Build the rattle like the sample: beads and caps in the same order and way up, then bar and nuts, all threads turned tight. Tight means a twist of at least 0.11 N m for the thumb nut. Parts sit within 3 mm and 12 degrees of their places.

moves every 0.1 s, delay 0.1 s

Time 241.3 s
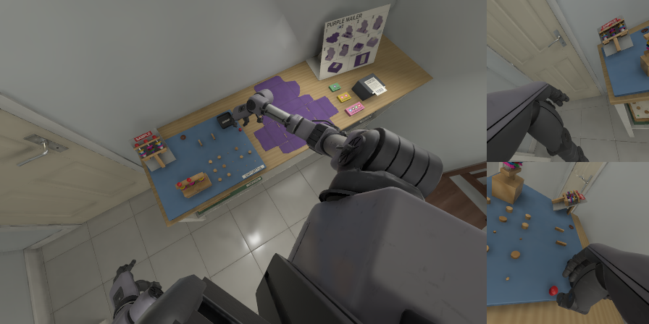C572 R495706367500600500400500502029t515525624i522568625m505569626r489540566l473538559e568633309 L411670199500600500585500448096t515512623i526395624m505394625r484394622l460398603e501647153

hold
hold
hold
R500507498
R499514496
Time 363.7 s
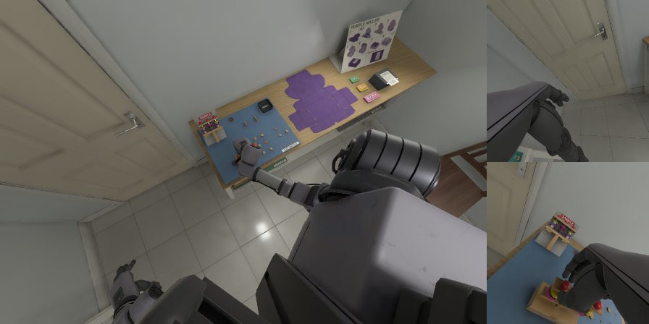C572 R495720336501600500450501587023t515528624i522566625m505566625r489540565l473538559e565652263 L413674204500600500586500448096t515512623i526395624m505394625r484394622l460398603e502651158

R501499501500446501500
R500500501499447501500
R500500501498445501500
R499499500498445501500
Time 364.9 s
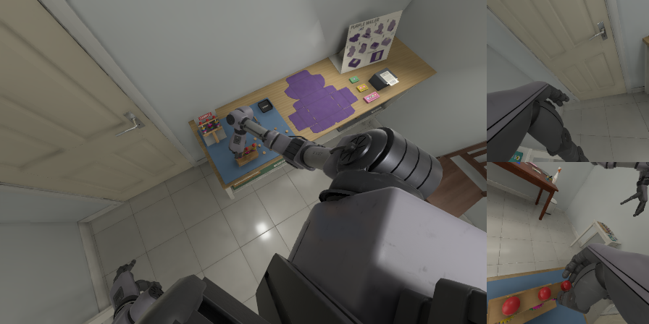C572 R496720337499600501494501400024t515528624i522566625m505566625r489540566l473538559e542644305 L413674204500600500586500448096t515512623i526395624m505394625r484394622l460398603e503651158

R498499500499449498500
R499498500500456499500
R499498500500467499500
R500500499500477499500
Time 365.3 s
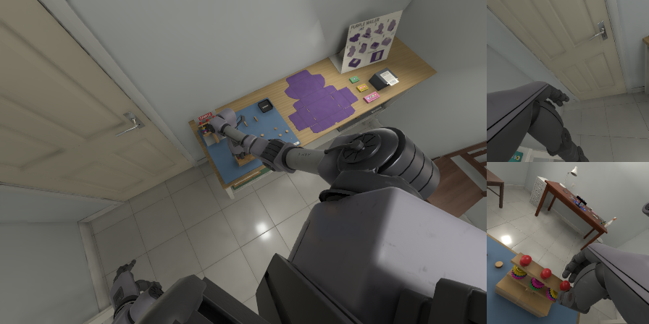C572 R496720337499600500555500417024t515528624i522566625m505566625r489540566l473538559e527641300 L413674204500600500586500448096t515512623i526395624m505394625r484394622l460398603e503651158

R499500500500486499500
R500500500500494499500
hold
hold
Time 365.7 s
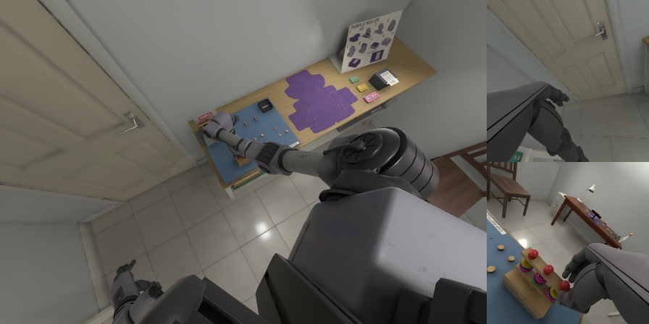C572 R496720337500600500566500425024t515528624i522566625m505566625r489540566l473538559e524641299 L413674204500600500586500448096t515512623i526395624m505394625r484394622l460398603e503651158

Rt500499501i500502501
Rt500502501i500498501m500497501
Rt500504500i500496500m500496500
Rt500506500i499494500m500495500
R500500500500502500500t500506500i499494500m500495500
R500500500500508500500t501510497i500495498m500496498l500500499
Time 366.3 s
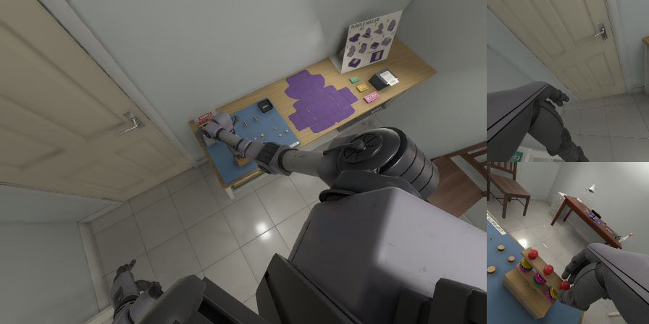C572 R496720337500600500565500424017t515531624i522563625m505563625r489540566l473538559e524641299 L413674204500600500586500448096t515512623i526395624m505394625r484394622l460398603e503651158

R501500500500516500500t502521492i499490496m500491496r500500497l500500497
R501500500500527500500t502514495i500494497m500494497
R501500500500537500500t502515494i499492497m500493497r500500497
R501500499500546500500t503520492i499489497m500490496r500500497l500500498
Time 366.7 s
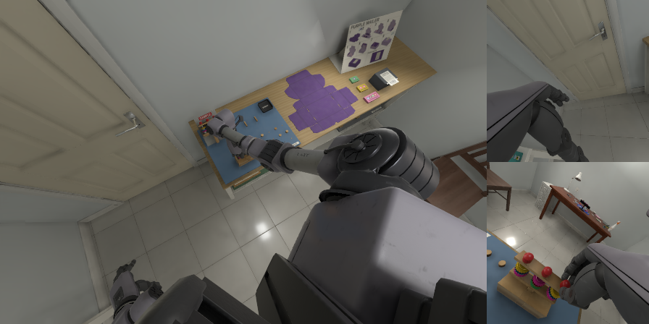C572 R496720337500600500546500411010t515535624i522560625m505560624r489540563l473538557e528641302 L413674204500600500586500448096t515512623i526395624m505394625r484394622l460398603e503651158

R501500499500552500500t503521492l500500498
R500500499500554501500t503522491i499488496m500489495r500500497l500500498
R500500499500555501500i499489496m500490496r500501497l500501498
R500500499500555501500t503520492i499490496m500491496l500501498
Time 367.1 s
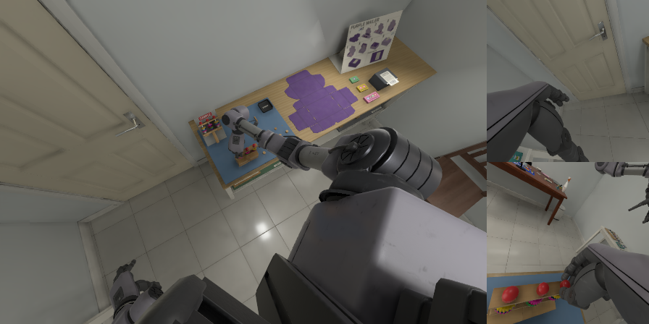C572 R496720337501600501465501406009t514535623i522560625m505559624r489540560l473538555e553645304 L413674204500600500586500448096t515512623i526395624m505394625r484394622l460398603e502651158

R500500499500555501500t503518494i499491497m500492497r500501498l500501498
R500500499500556501500t503516494i499492497m500493497r500501498l500501498
R500500499500555501500t503516495
R499500499501555501500t503515495i499493497r500501499l500501499
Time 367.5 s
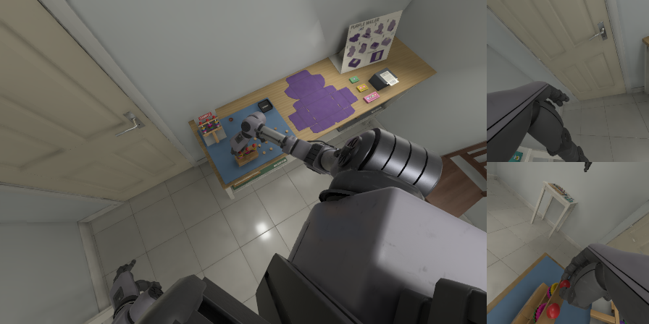C572 R496720336502600500412501452010t514535624i522560625m505559625r488541557l473539552e570645299 L413674204500600500586500448096t515512623i526395624m505394625r484394622l460398603e502651158

R499500499501556501500t503514495m500494497r500501499l500501499
R499500499501555501500i499493498
R499499499502553500500t503516495
R499499500502553500500t503517494i499492497m500493497
